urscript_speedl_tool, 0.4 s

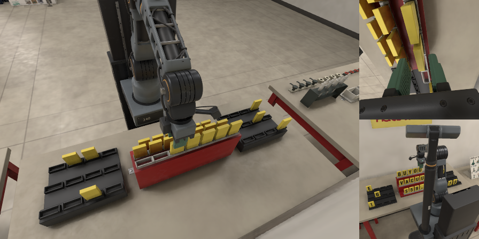R 20 427 295, 0 100 -1, 39 -1 -92, 32. Base. Camera 658, 5 76 65, 100 -6 0

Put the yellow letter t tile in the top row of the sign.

speedl(in_tool([-0.114, -0.066, -0.035, 0.00, 0.00, 0.00]), a=5)
rq_move(168)
set_base([0.000, 0.000, 0.000])
